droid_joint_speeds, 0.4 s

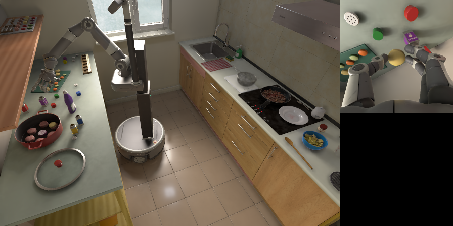R joints 10 29 36 102 -50 38 -29, 690 192 137, 43 8 -90, 31 92 24, 44, tips 0 -34 175, 30 29 177, 0 34 178, -30 110 169. Torso joints 801. Base. Camera -294 1589 1122, -3 -73 -68, -100 4 0

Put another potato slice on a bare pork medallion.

[-0.45, -0.17, -0.04, 0.01, -0.08, 0.22, 0.44, 0.81, 0.000, 0.000, 0.000, 0.000, 0.000, 0.000, 0.000, 0.000, 0.000, 0.000, 0.000, 0.000, 0.000, 0.000, 0.000, 0.000]
